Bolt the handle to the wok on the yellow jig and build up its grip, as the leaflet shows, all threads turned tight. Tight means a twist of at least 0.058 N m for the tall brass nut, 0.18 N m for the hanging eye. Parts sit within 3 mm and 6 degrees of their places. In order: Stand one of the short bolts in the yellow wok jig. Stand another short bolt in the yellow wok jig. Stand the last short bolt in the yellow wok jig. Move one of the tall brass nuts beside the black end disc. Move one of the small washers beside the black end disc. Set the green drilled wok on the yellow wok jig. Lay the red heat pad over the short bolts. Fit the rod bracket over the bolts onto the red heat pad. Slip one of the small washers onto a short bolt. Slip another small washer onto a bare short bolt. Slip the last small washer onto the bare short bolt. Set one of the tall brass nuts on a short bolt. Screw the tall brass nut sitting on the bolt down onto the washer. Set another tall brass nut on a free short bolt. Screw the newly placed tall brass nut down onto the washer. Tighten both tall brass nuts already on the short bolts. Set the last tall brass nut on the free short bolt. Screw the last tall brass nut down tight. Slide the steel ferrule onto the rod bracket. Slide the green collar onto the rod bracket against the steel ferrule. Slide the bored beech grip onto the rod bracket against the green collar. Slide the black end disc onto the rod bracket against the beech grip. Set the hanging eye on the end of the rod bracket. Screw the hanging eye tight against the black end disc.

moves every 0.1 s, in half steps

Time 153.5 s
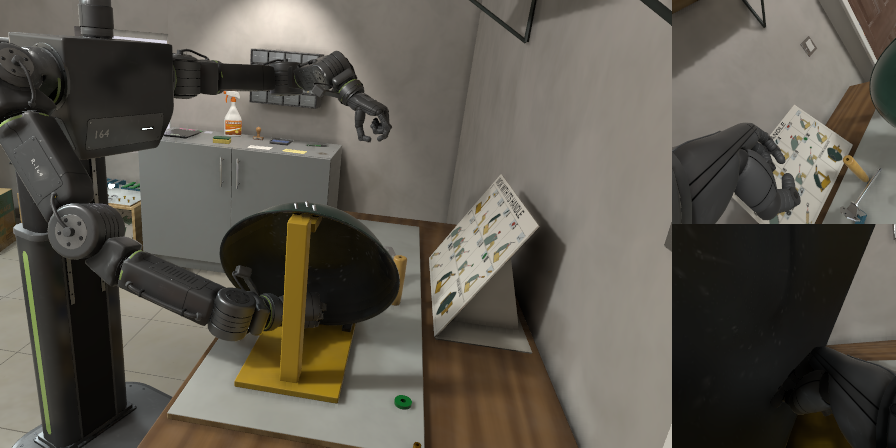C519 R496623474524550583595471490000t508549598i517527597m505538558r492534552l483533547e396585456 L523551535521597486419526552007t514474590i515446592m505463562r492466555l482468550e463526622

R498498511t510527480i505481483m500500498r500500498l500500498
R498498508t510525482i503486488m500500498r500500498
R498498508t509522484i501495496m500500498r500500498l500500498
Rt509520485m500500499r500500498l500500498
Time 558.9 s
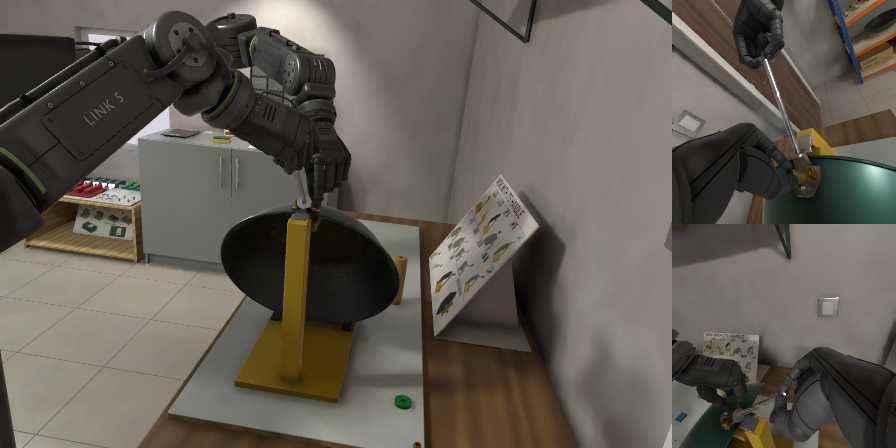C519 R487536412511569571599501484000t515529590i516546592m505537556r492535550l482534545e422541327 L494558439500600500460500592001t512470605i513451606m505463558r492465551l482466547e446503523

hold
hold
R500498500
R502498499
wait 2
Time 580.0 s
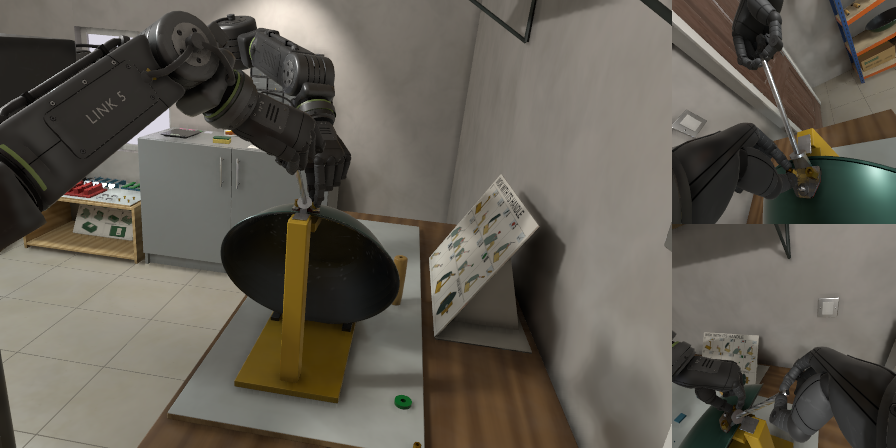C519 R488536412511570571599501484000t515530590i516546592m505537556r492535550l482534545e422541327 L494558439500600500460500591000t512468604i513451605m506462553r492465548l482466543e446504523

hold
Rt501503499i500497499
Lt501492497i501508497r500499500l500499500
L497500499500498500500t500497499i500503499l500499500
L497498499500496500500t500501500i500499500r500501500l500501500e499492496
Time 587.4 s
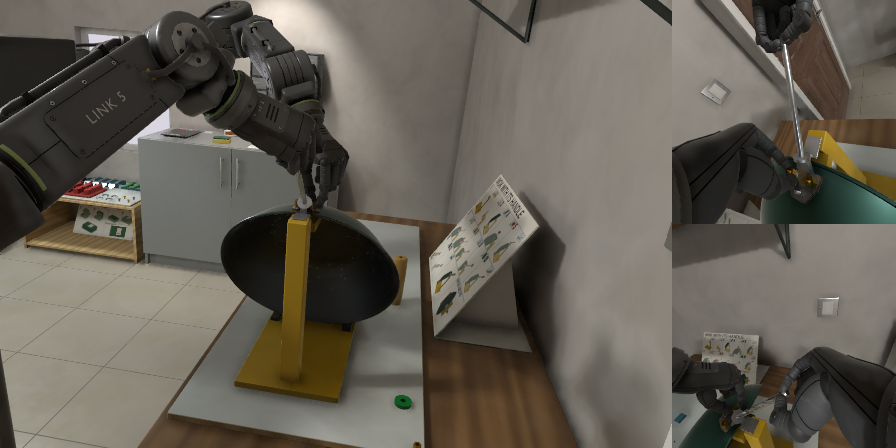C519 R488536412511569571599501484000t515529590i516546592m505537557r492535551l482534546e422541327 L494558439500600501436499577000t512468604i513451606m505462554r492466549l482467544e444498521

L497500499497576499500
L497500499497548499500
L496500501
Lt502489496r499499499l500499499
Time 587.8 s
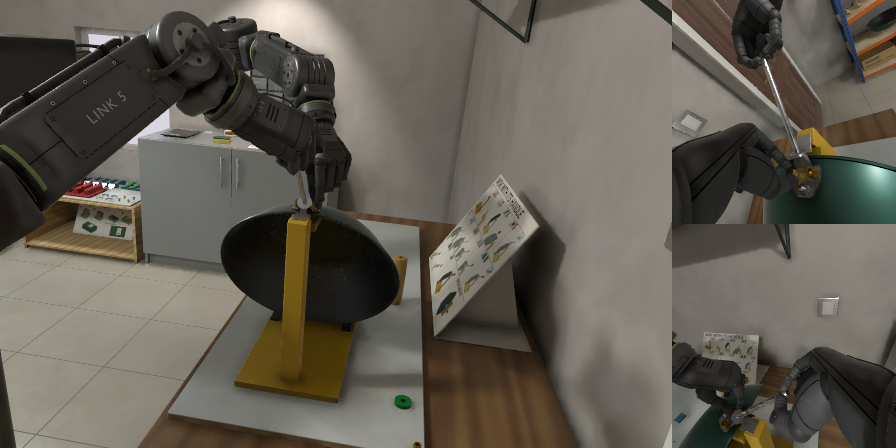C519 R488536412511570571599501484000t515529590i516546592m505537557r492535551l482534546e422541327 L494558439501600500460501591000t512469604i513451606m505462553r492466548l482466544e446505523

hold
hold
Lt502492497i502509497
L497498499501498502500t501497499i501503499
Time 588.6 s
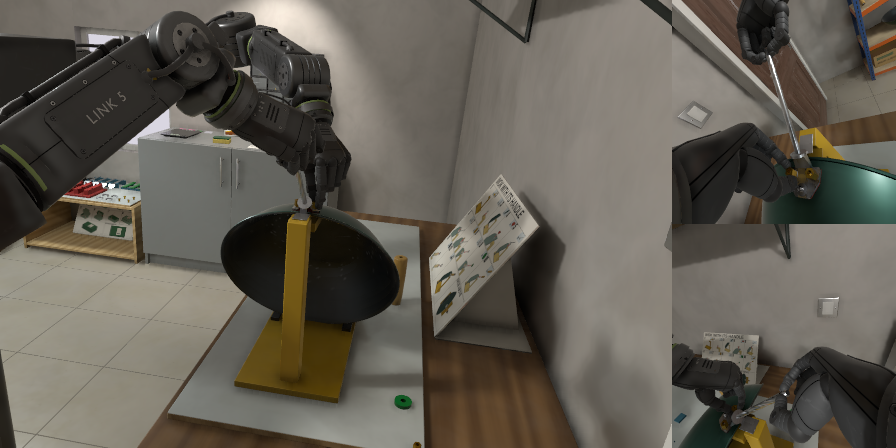C519 R488536412511570571599501484000t515529590i516546592m505537557r492535551l482534546e422541327 L494559440499600500447500585003t511471604i513449606m505462553r491465547l482465543e445502523

Rr500500499 L496498501500396500500
Rt500503499 L497496499500386500500
Ri500497499m500500499l500500499 L499496498499382498500i500500499
L500496500501386497500e513454422
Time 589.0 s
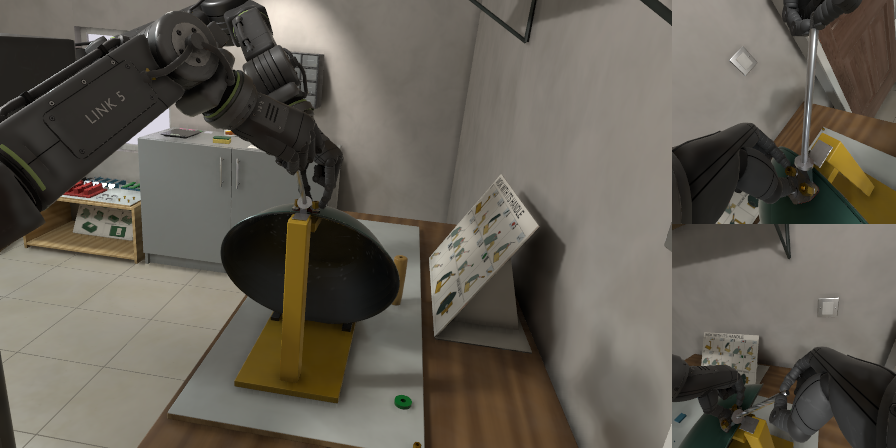C519 R487536412511569571599501484000t515530590i516546592m505537557r492535550l482534546e422541327 L494558440499600500410499543005t511472604i513447606m505462553r491465547l482465543e444491516

L500496500499418496500
L497498499501454497500t501501500m500501503r500501503l500500502
Ll500501503
Li500501500m500501506r500501506l501502505
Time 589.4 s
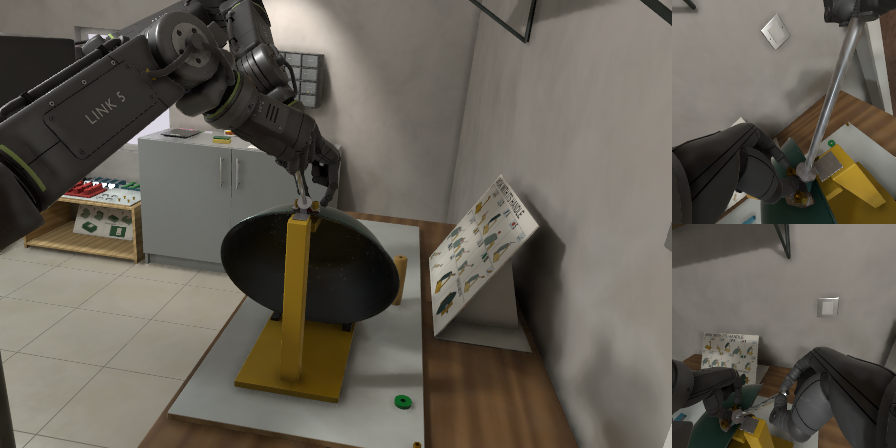C519 R488536411511569571599501484000t515530590i516546592m505537556r492535550l482534545e422541327 L494558439500600500400500507005t512473604i513447605m505463555r491466550l482466545e445487509

L498498501m500500504
Lm500500503l500500503
Lt500497500i500504500m500500504r500500503l500500503
L498500501
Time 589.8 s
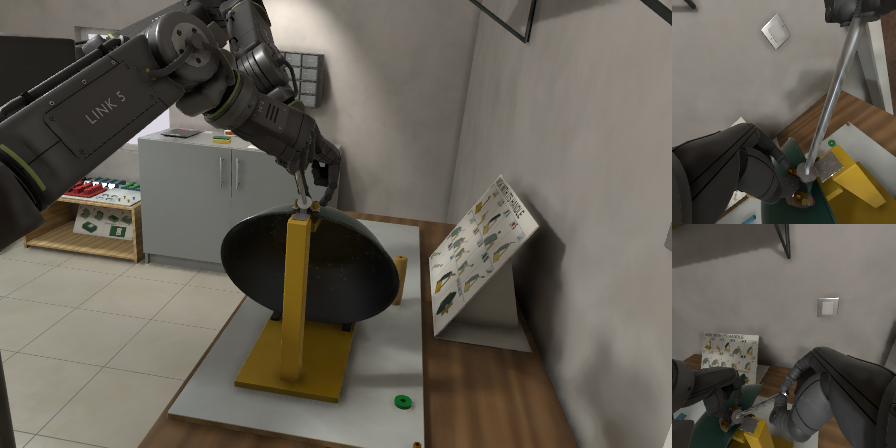C519 R488536411511569571599501484000t515530590i516546592m505537556r492535550l482534545e422541327 L494558439500600500400500507002t512472604i513449605m505464560r491466554l482467549e445487508

Lt500497500i500505500
Lt500497501i500501500
Lt501497499i501504498
Lt501493498i501508497m500500498r500500498l500500498
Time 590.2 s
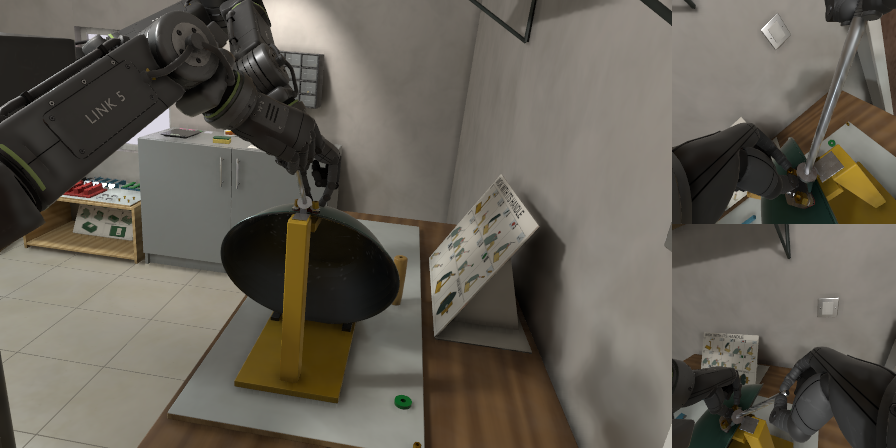C519 R488536412511569571599501484000t515530590i516546592m505537556r492535550l482534545e422541327 L494558440500600500400500507001t512470605i513451605m505463562r491466555l482467550e445487508

Lt501489495i502512495m500500497l501500498
Li502511496r500500497
Li502511496m500500497l501499498
L496500501r500500498l501500498
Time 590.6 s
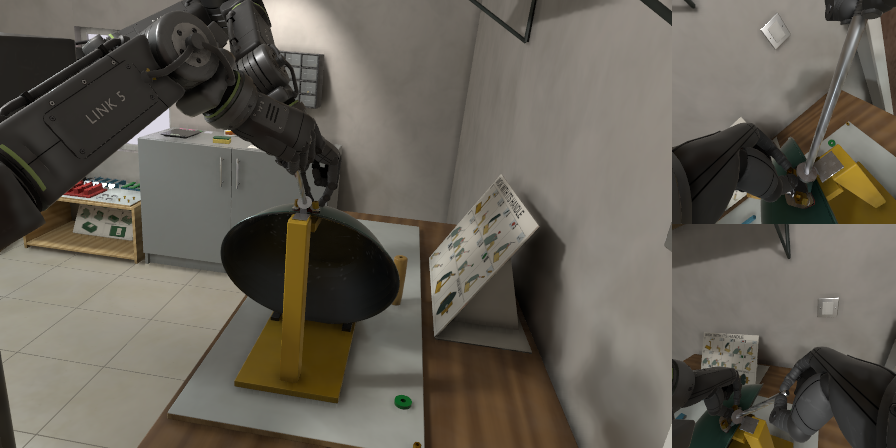C519 R488536411511569571599501484000t515530590i516546592m505537556r492535550l482534545e422541327 L494558440500600500400500507000t512470604i514452605m505463559r492466553l482467548e445487508

L497500499500516500500m500500497r500500498l500500498
L497500499500546500500r500500498l500500498
L498500501500572500500e490524550
L497500502498586501500m500500498r500500498l500500498
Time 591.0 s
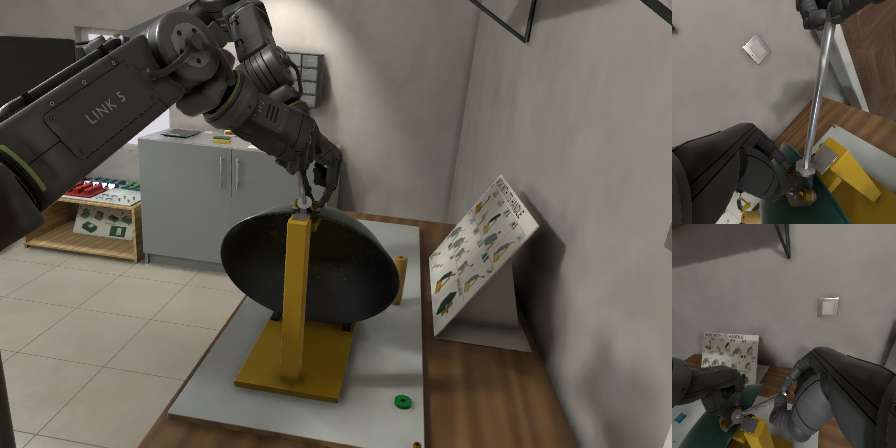C519 R488536412511569571599501484000t515530590i516546592m505537556r492535550l482534545e422541327 L494559439500600501406500534000t512469603i514451605m506463556r492466550l482467546e445489513

L497500502498590501500
L498500501499592498500
L498498501499592498500t502491497i502512496m500500498r500499498l500499499
L497500499499592498500
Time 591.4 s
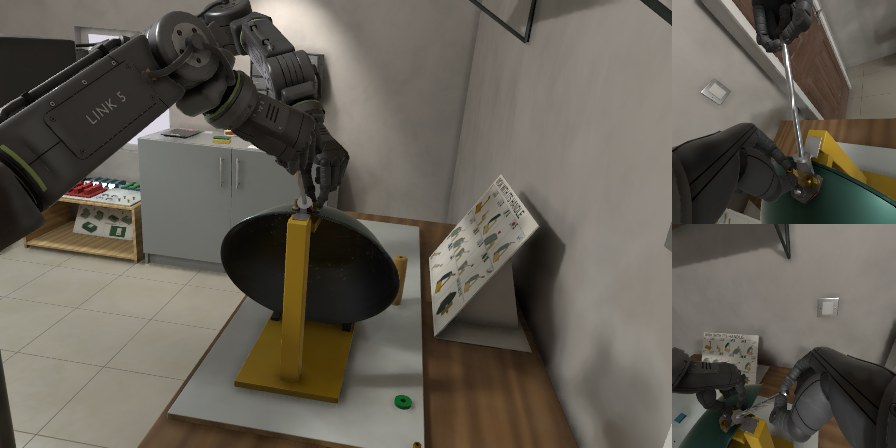C519 R488536412511569571599501484000t515530590i516546592m505537556r492535550l482534545e422541327 L494559439500600501436499577000t512469603i514451605m506463554r492466548l482466544e444496521

L497498499497576499500
L496500501497548499500e512538507
hold
L496500501500508500500m500499499r500499499l500499499
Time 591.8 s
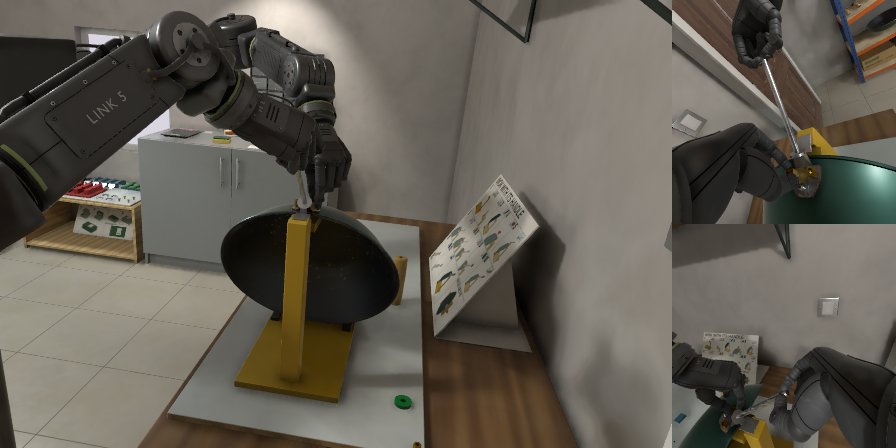C519 R488536412511569571599501484000t515529590i516546592m505537556r492535550l482534545e422541327 L495559439500600500459501591000t513469603i514451605m506463553r492465548l482466544e446503523

hold
hold
hold
hold
L496498501500498500500t501493498i501509497r500499500
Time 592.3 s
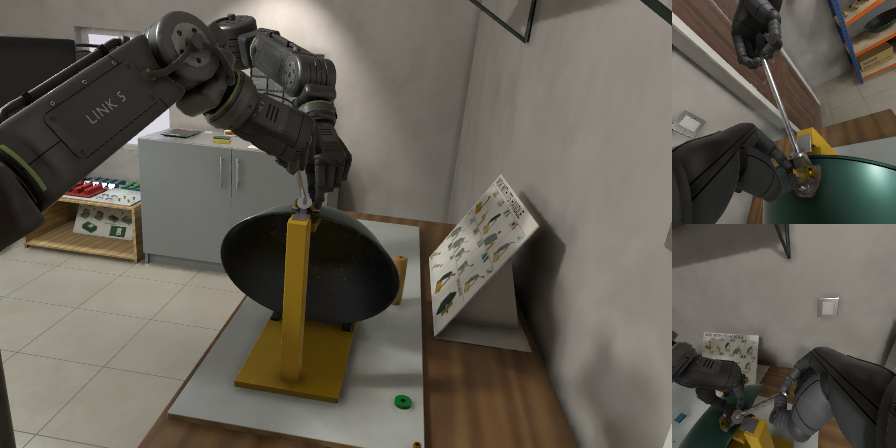C519 R488536412511569571599501484000t515530590i516546592m505537556r492535550l482534545e422541327 L495559439500600500460501592000t513469603i514451605m506462552r492465547l481465543e446504523

L496498501500496500500t500498499i500503499r500499500
L496496501500494500500t500501500i500499500r500501500
L496496501502488499500t500501500i500499500r500501500
L496498501503456501500
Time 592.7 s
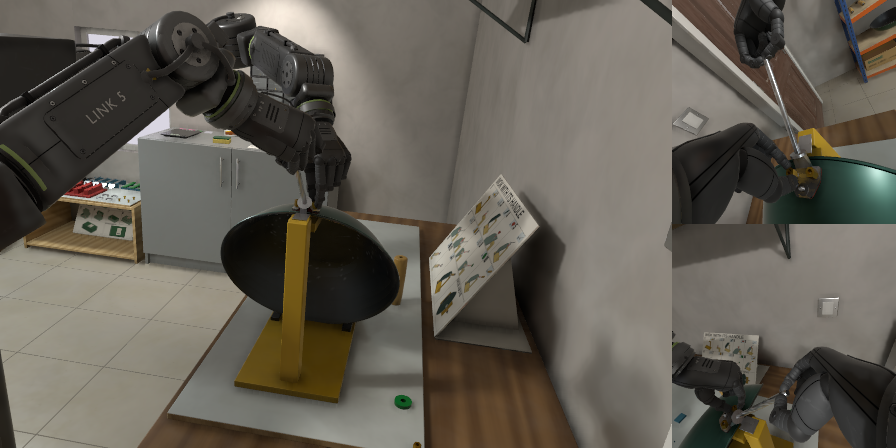C519 R488536412511569571599501484000t515530590i516546592m505537556r492535550l482534545e422541327 L494558439500600499457501590002t512470604i513449606m506462552r492465547l481465543e446503523

L497498502503422501500
L497498499500396500500e492440467
L497498499499384498500
L497498499499380498500
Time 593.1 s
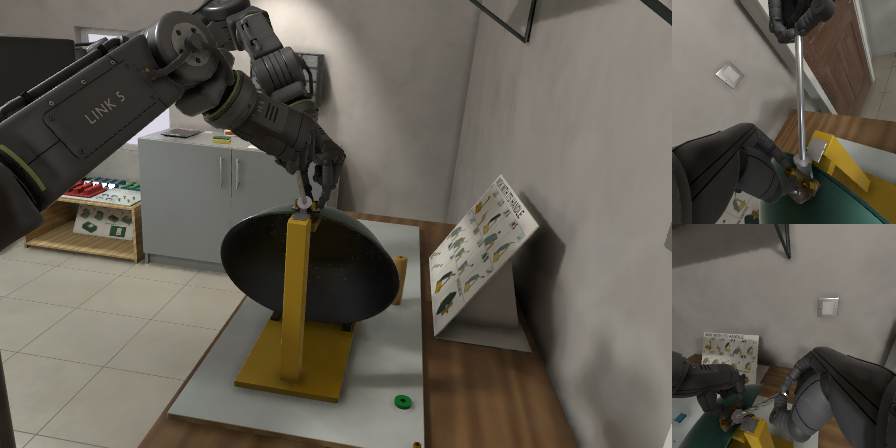C519 R487536412511569571599501484000t515530590i516546592m505537556r492535550l482534545e422541327 L494558440499600501418499558003t512471604i513448606m506462552r492465547l481465543e444494519

L500496500498386497500
L498496501498418497500
L498496501i501502499
L498498501500484500500
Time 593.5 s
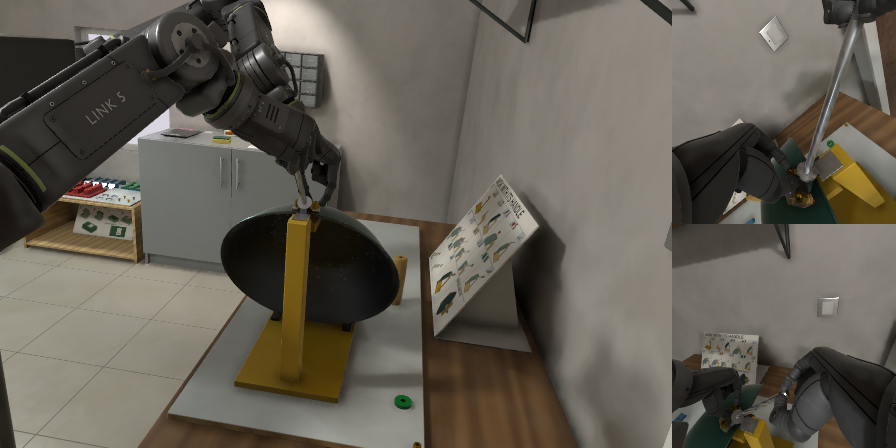C519 R488536411511569571599501484000t515529590i516546592m505537556r492535550l482534545e422541327 L494558439500600500400500510002t512471604i513449605m506462552r492465547l481465543e446489510

Ri501496498
hold
hold
L497500499i499501500m500501510r500501508l501502507
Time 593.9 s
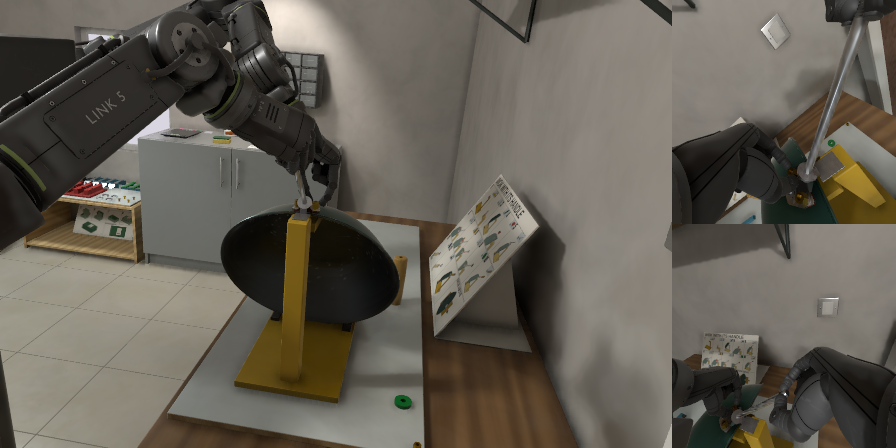C519 R488536411511569571599501484000t515529590i516546592m505537556r492535550l482534545e422541327 L494558440500600500400500508002t512471604i514450605m506462552r492465547l481465543e446489510

L496502501t501495499i500506498m500501508r500501507l501502506
Lt501490497i501510496m500500504r500500503l501501503e501498494
L496502501500504500500m500500497r500500498l500500498
L497500499500530500500m500500497
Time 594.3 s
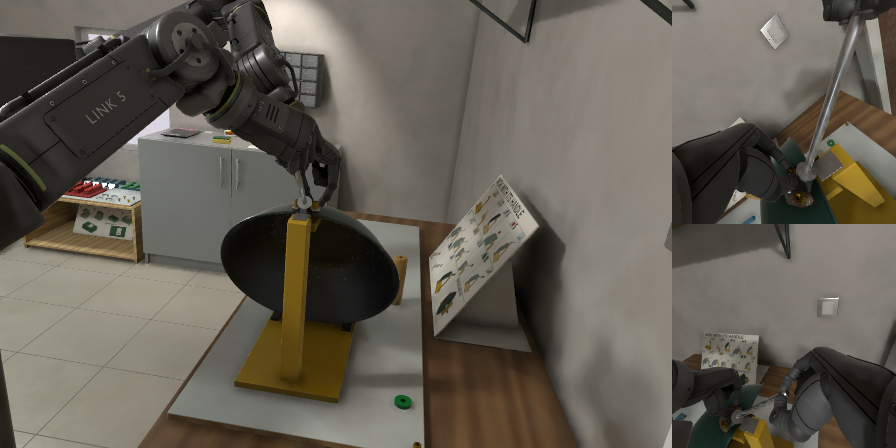C519 R488536411511569571599501484000t515529590i516546592m505537556r492535550l482534545e422541327 L494558439500600500400500509000t513469603i513451604m506463557r492466551l482467546e446489509

L498500501500558500500m500500497r500500498
L498500501500580500500m500500497r500500498l500499498e489526553
L498500501499590498500r500500498
L498500501499592498500
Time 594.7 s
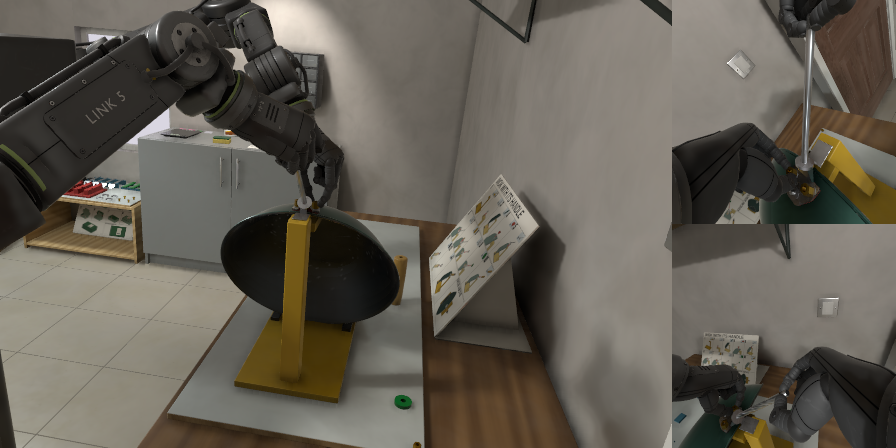C519 R488536412511569571599501484000t515529590i516546592m505537556r492535550l482534545e422541327 L494558439500600501415499552000t513469603i513451604m506463554r492466549l482466544e444492517

L497500499499592498500i502510497m500499498r499499498l500499498
L498500501499592498500
L497500499499588498500
L497500499497564499500
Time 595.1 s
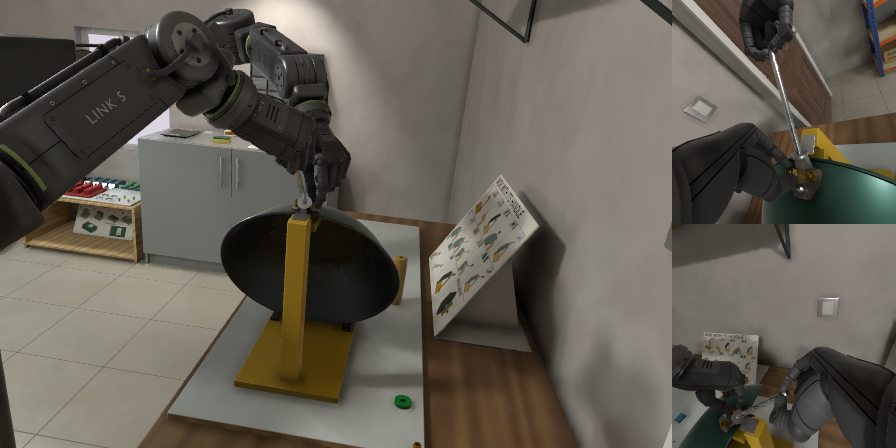C519 R488536412511569571599501484000t515529590i516546592m505537556r492535550l482534545e422541327 L494559439500600501447500585000t512469603i514451605m506462553r491465547l482465543e445501523

Lr500499499
L496500501
hold
hold
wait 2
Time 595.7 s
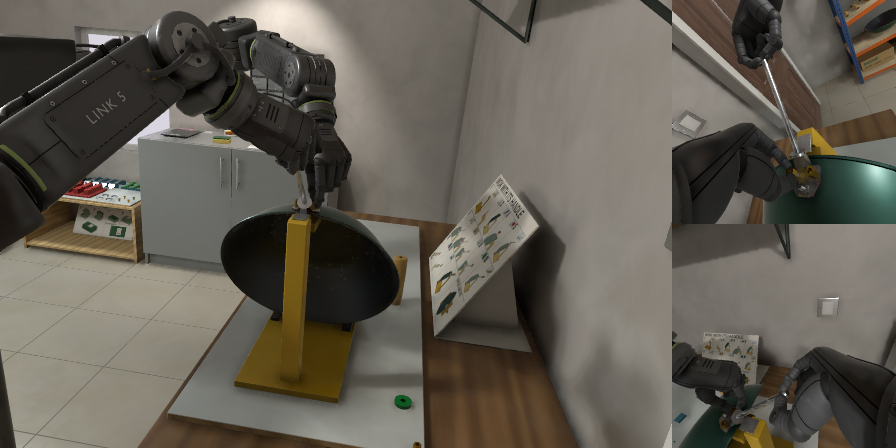C519 R488536412511569571599501484000t515529590i516545592m505537556r492535550l482534545e422541327 L495558439500600499460501592000t512469603i514451605m506462553r491464547l482465542e446505524

hold
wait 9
L496498501500498500500t501496499i500505499
Lt501500500i500501500
L496498501502496499500t500501500i501500500
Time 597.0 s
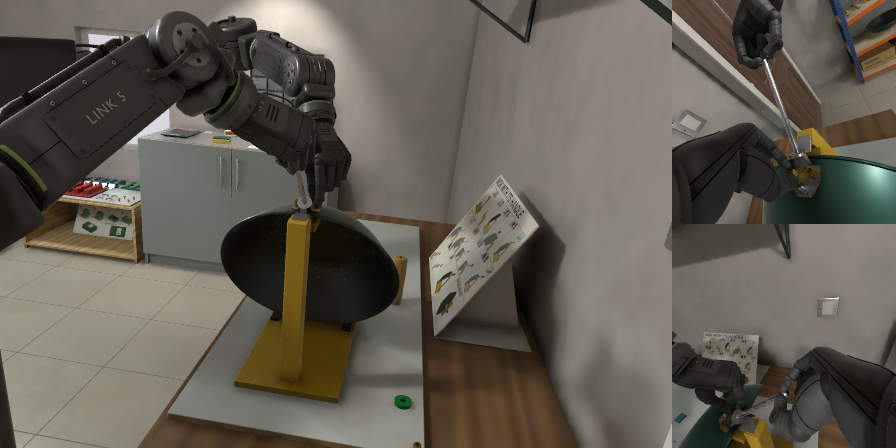C519 R488536412511569571599501484000t515529590i516545592m505537556r492535550l482534545e422541327 L494558439500600499459501591001t512469603i513450605m506462553r491464547l482465542e446505524

L497498499502488499500i501501500e498484494
L497498499501456502500
L497498499501420502500t500499500i500501499
L496498501500396500500e492438467
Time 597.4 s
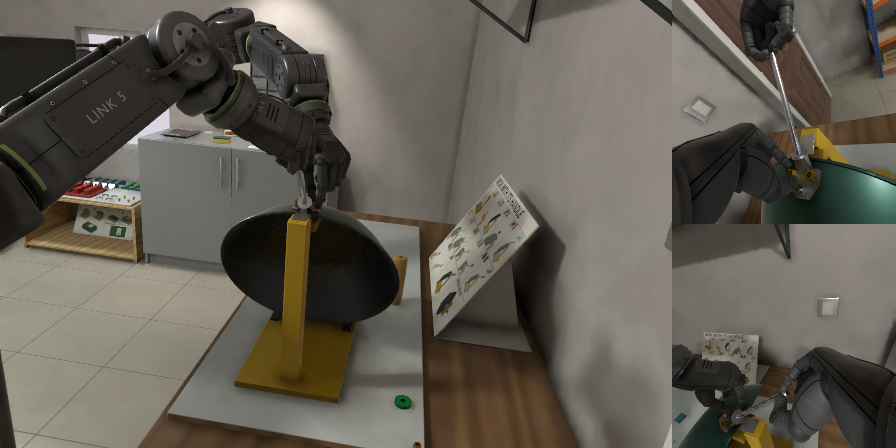C519 R488536412511569571599501484000t515529590i516545592m505537556r492535550l482534545e422541327 L494558439500600500447499585002t512470603i514449606m506462553r491464547l482465542e445499522

L496498501499386498500
L498496501499382498500i499502499
L500496500499386498500
L500496500499418498500i500504499
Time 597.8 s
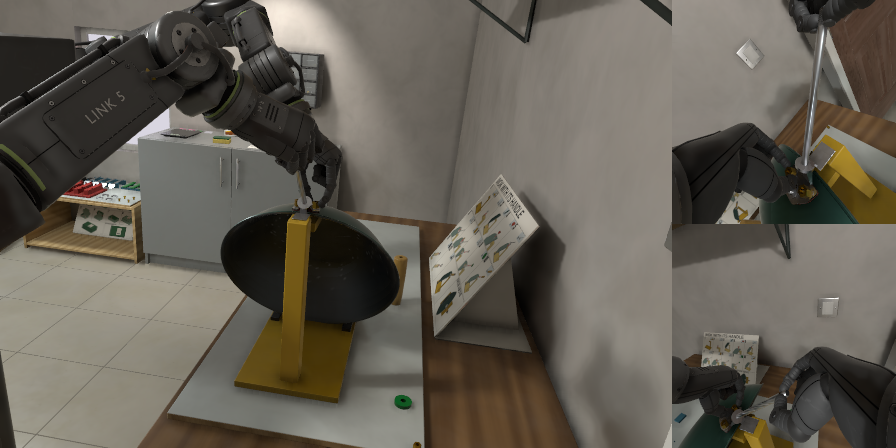C519 R488536411511569571599501484000t515529590i516545592m505537556r492535550l482534545e422541327 L494558440499600500404499527002t512470604i513448605m506462553r491464547l482465542e445491514

L498496501499454496500
hold
L497498502500496500500
Lt500498499i500503500
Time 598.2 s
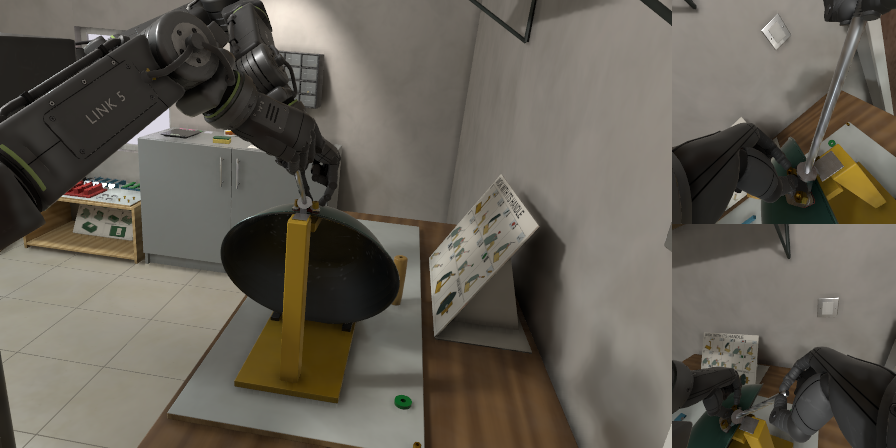C519 R488536411511569571599501484000t515529590i516545592m505537556r492535550l482534545e422541327 L494558440500600500400500507002t512470604i514450605m506462553r491464547l482465542e446489510

hold
Lt501498499
L497500499t501498500m499501509r500502509l501502507
Lt502494499i501506498m499501508r500502507l501502506
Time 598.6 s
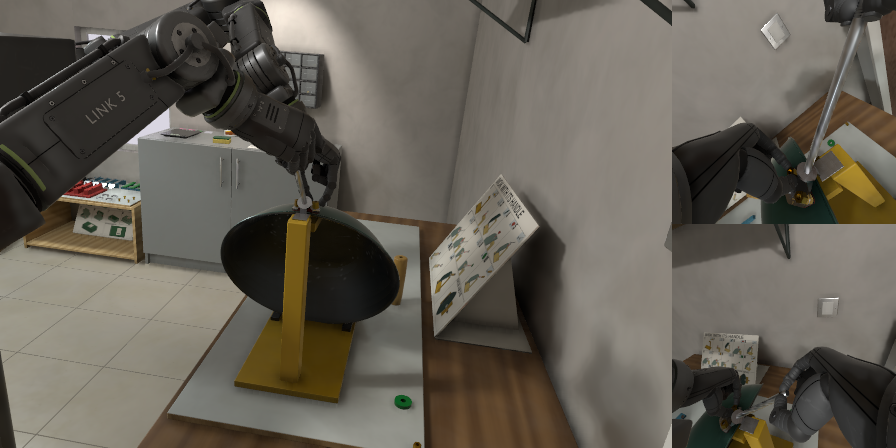C519 R488536411511569571599501484000t515529590i516545592m505537556r492535550l482534545e422541327 L494558440500600500400500508001t512470603i513450605m506463554r491465548l482466544e446489510

Lt502490497i502510496m500500503r500500503l500501503
Lt501491497m500500497r500500498l500500498
L498502501t501490497i501510496m500500497
Lm500500497r500500498l501499498
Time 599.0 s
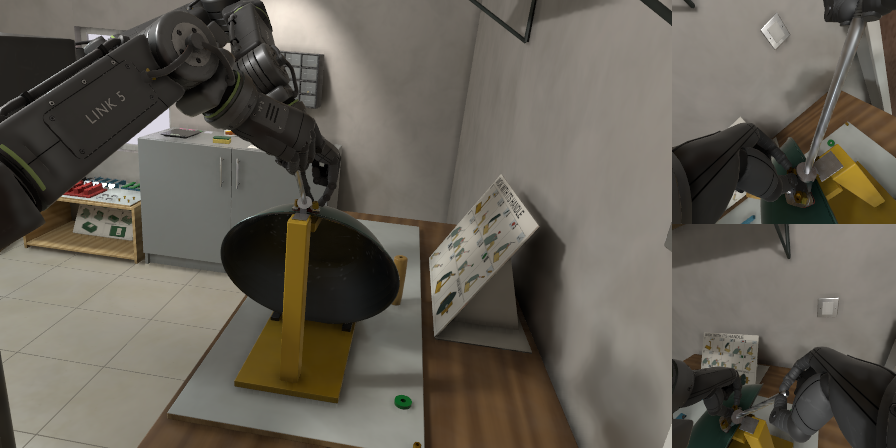C519 R488536411511569571599501484000t515529590i516545592m505537556r492535550l482534545e422541327 L494558439500600500400500508000t513469603i514451605m505463557r492466551l482467546e446490510

L498502501500516500500r500500498l501499498
L498502501500544500500m500500498r500499498
L498502501500572500500m500500498r500499498l500500498e491524547
L497500502500586500500
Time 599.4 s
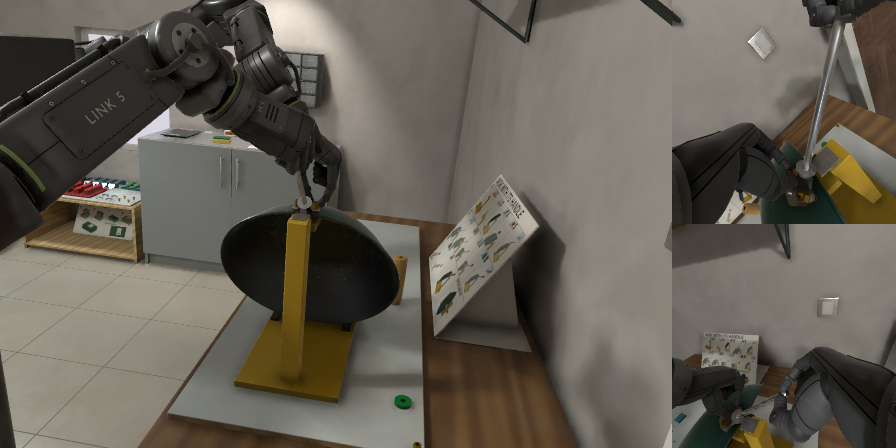C519 R488536411511569571599501484000t515529590i516545592m505537556r492535550l482534545e422541327 L494558439499600500404499527000t512469604i513451605m505463554r492466549l482466544e446492514

L497500502499592498500
L497500499499592498500
L498500501499594498500m500499499r500499499l500499500
L497500499497594499500
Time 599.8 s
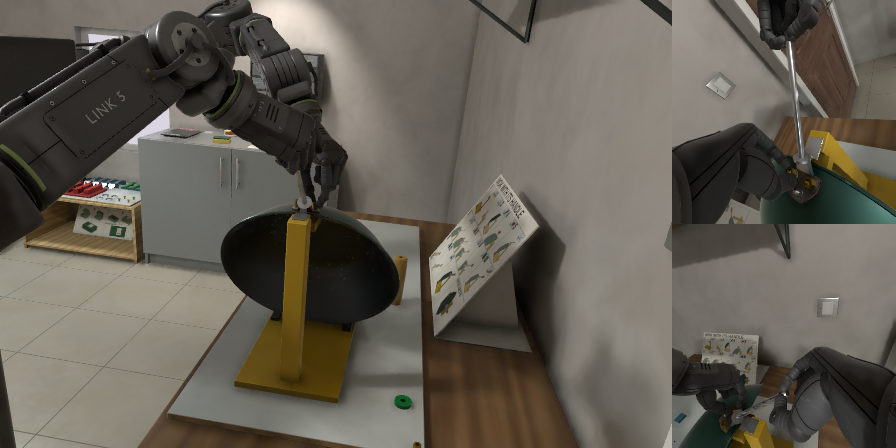C519 R488536412511569571599501484000t515529590i516545592m505537556r492535550l482534545e422541327 L494558439500600501431499572000t512468604i513450605m505463553r492465548l482466543e445498521

L497500499497578499500
L497500499497548499500
hold
hold
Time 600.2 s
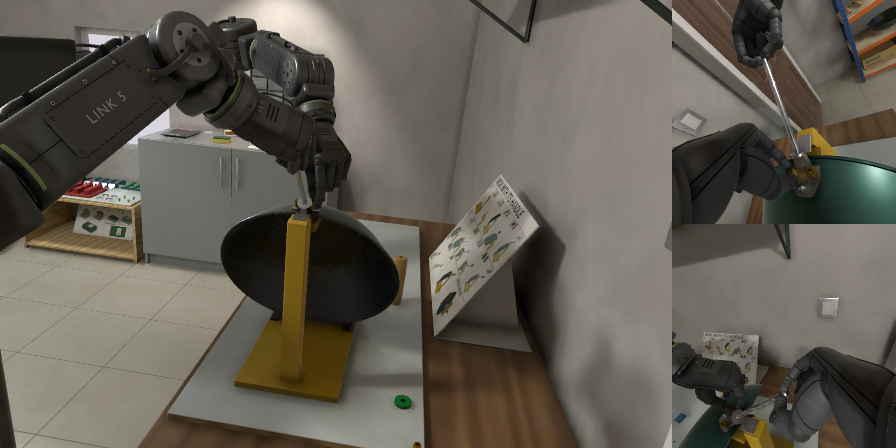C519 R488536412511570571599501484000t515529590i516545592m505537556r492535550l482534545e422541327 L494558439500600500459500591000t512468604i513450605m505462553r492464547l482465543e446505523

hold
hold
Lt500494498i501508498
L497500499500498500500t500498499i500503499e501492494
L497498499500496500500t500501500i500499500
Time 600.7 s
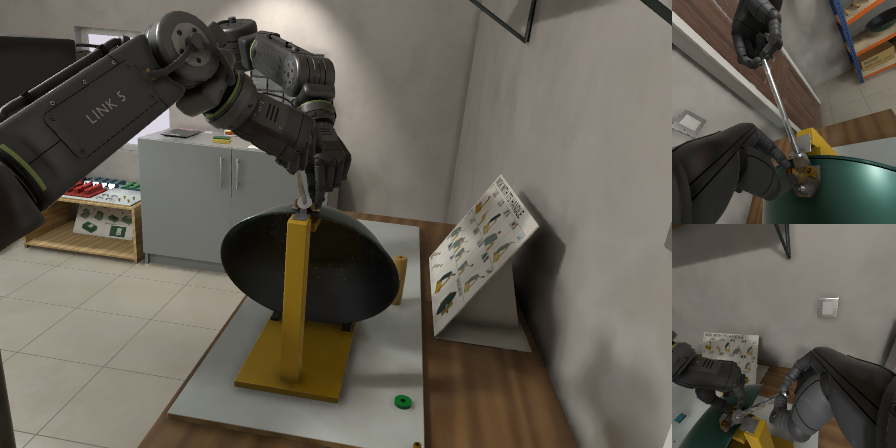C519 R488536412511569571599501484000t515529590i516545592m505537556r492535550l482534545e422541327 L494558439500600500459500591000t512469604i513450605m505462553r492464547l482465543e446505523

L497498499500488500500
L497498499500456500500
L497498499500422500500
L496498501500396500500
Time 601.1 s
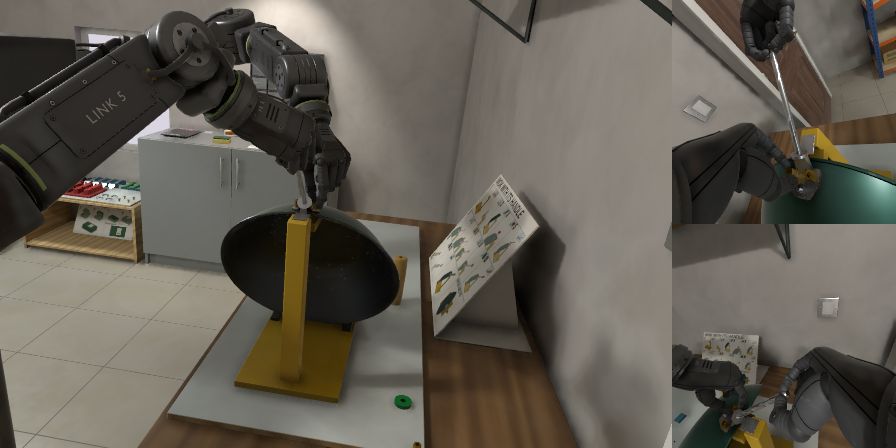C519 R488536412511569571599501484000t515529590i516545592m505537556r492535550l482534545e422541327 L494559439499600500441499581002t512470604i513449605m505462553r492464547l482465543e445499522

L496496501500384500500
L497496499499380498500i500501500e504442430
L500496500501386497500
L500498500501418497500i500503499
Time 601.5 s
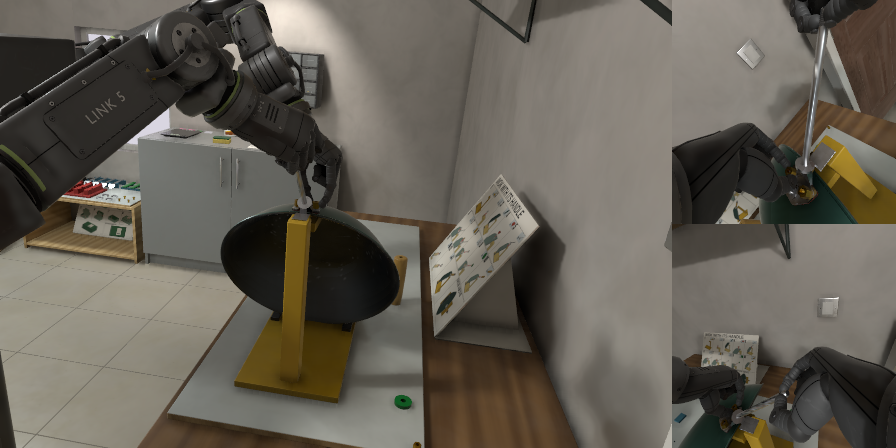C519 R488536411511569571599501484000t515529590i516545592m505537556r492535550l482534545e422541327 L494558439499600500404499527002t512470604i513448605m505462553r492464547l482465543e445489513

L498498501
L498498501499484498500
hold
Lt501498500
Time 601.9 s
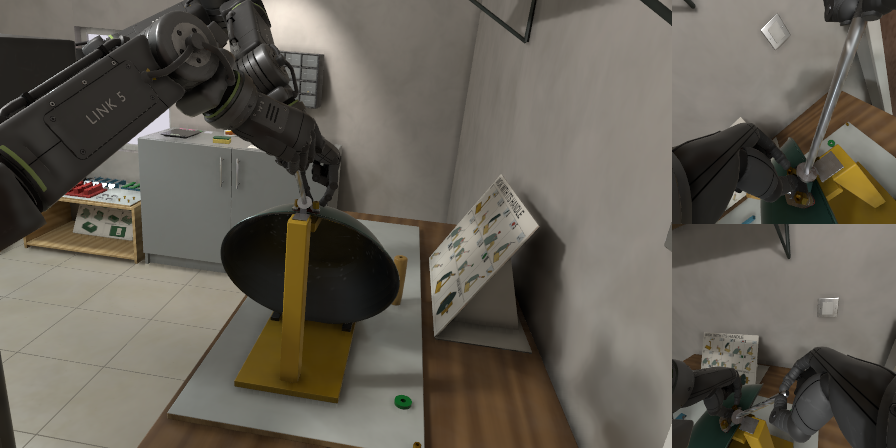C519 R488536411511569571599501484000t515529590i516545592m505537556r492535550l482534545e422541327 L494558439500600500400500508002t512470604i513449605m505462553r492464547l482465543e445488509

hold
Lm500501510r500502508l501502507
L497500502t501494498i501506498m500501508r500502506l501502505
Lt501490496i501510497m500501503r500500502l500501502
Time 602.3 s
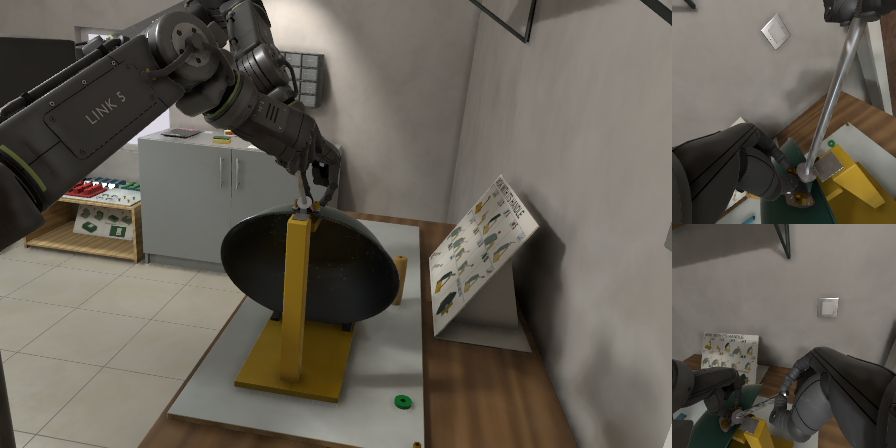C519 R488536411511569571599501484000t515529590i516545592m505537556r492535550l482534545e422541327 L494558439500600500400500508000t512470604i513449604m506463559r492466553l482467548e445488509

Lm500500497r500500498l500500498
Lt501491497m500500497
L497500499m500500497r500500498l501499498
L497502499500516500500t501493498i501507498r500500498
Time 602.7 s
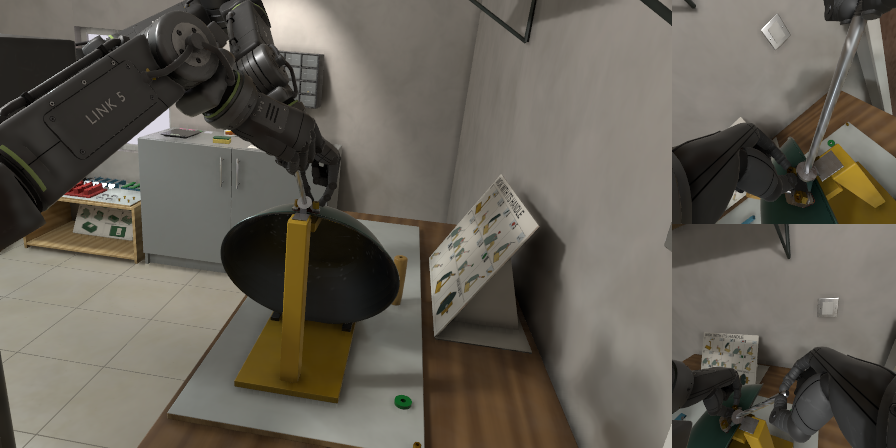C519 R488536411511569571599501484000t515529590i516545592m505537556r492535550l482534545e422541327 L494558440500600500400500508000t512468603i513450605m506463556r492466551l482467546e445488509

L497502499500544500500t501497499i501504499m500500498r500500498l500499498e496512529
L498500501500572500500t500498499i500503499m500499499r500499499
L497500502500586500500t501497499i501504498
L498500501500590500500t500495499i501506498
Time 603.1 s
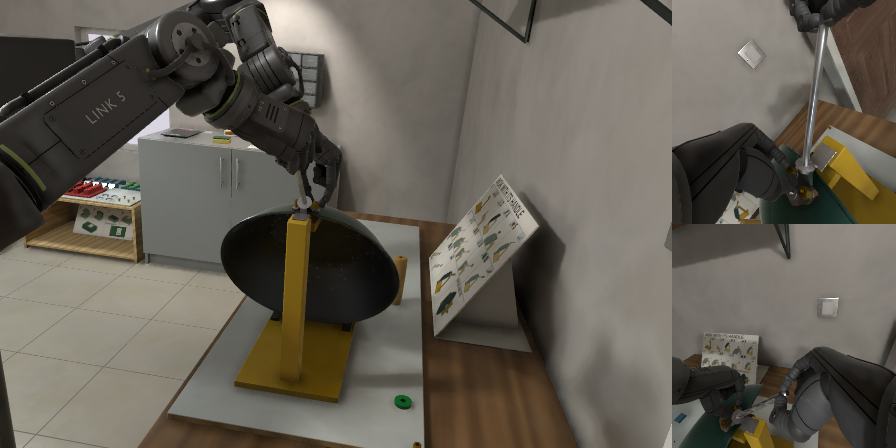C519 R488536411511569571599501484000t515529590i516545592m505537556r492535550l482534545e422541327 L494558439500600500406500534000t512469603i513449605m506463555r492465549l482466544e444491515

L498500501499592498500t500494499i501508498m500500499r499499499
L497498499499592498500t500493498i501509497
L498500501499592498500t501492498i502510497l500499499
L497500499499576498500t501492497i502511496m500500499r500499499e514554514
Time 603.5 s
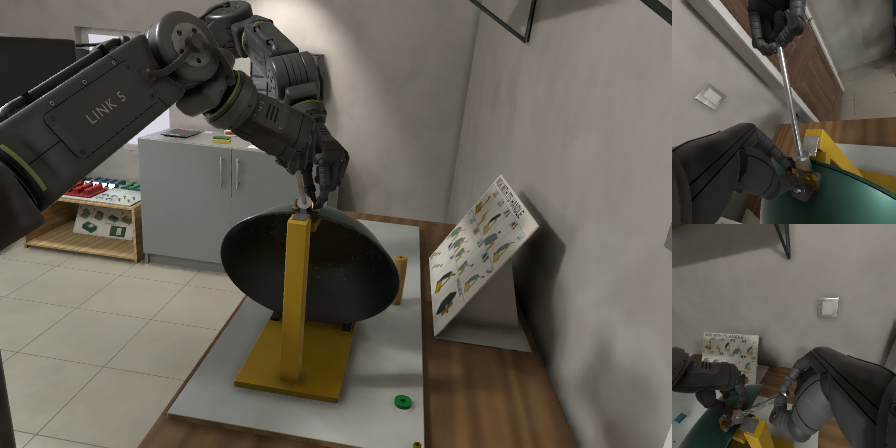C519 R488536412511569571599501484000t515529590i516545592m505537556r492535550l482534545e422541327 L494559440500600501436499577000t512468604i513449605m506462554r491464548l482466544e445499522

L497500499497550499500
Lt501491497
hold
L496498501
